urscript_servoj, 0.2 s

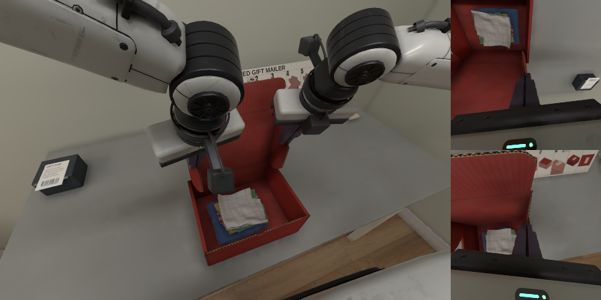R joints 104 62 -88 133 80 -93 83, 428 -257 284, 41 -10 -90, -24 -97 0, 2. L joints 138 -2 -116 107 108 -64 110, 412 -27 286, 42 9 -90, -21 98 0, 2. Torso joints 397. Base. Head -16 46. Camera 148 -22 587, 67 -19 -72, -28 -96 0
servoj([1.8182, 1.0863, -1.5378, 2.3145, 1.3885, -1.6300, 1.4448]) # right
rq_move(251) # right
servoj([2.4099, -0.0429, -2.0251, 1.8713, 1.8879, -1.1161, 1.9238]) # left
rq_move(251) # left
set_torso([0.397])
set_base([0.000, 0.000, 0.0000])
set_head([-0.2796, 0.8011])

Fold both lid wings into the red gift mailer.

servoj([1.8405, 1.0099, -1.5692, 2.2936, 1.3901, -1.6692, 1.5971]) # right
rq_move(255) # right
servoj([2.4100, 0.0177, -2.0234, 1.9366, 1.8412, -1.0804, 1.8510]) # left
rq_move(255) # left
set_base([0.000, 0.000, 0.0002])
